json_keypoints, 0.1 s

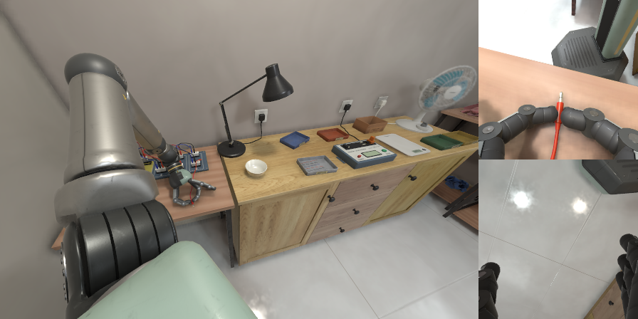R 322 -411 -5, 0 0 -100, 0 100 0, 126, tips 0 -75 145, 23 74 147, 0 74 147, -23 74 147. L 266 490 0, -7 -73 -68, -96 23 -14, 2, tips 0 12 128, 23 -102 129, 0 -8 132, -23 -103 129. Base. Head 45 38. Camera 113 61 552, 56 56 -62, 71 -71 0
{"right": {"points": [322.3, -411.2, 114.7, 322.1, -484.1, -5.4, 322.1, -338.0, -5.2], "thumb": [0.0, -75.3, 145.1], "index": [23.0, 73.6, 146.7], "middle": [0.0, 73.6, 146.7], "ring": [-23.0, 73.6, 146.7]}, "left": {"points": [274.9, 578.0, 81.8, 255.5, 492.8, -1.2, 276.5, 487.9, 1.9], "thumb": [0.0, 11.7, 128.5], "index": [23.0, -102.1, 129.4], "middle": [0.0, -7.8, 131.6], "ring": [-23.0, -102.6, 129.0]}, "base": [0.0, 0.0, 0.000], "head": [0.786, 0.664]}

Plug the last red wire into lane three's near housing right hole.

{"right": {"points": [322.6, -410.9, 114.8, 322.4, -483.9, -5.3, 322.5, -337.8, -5.2]}, "left": {"points": [275.2, 577.7, 80.0, 257.1, 492.1, -2.7, 276.3, 487.6, 0.2], "thumb": [0.0, 0.3, 120.4], "index": [23.0, -96.5, 134.0], "middle": [0.0, 12.2, 115.5], "ring": [-23.0, -96.5, 134.0]}}
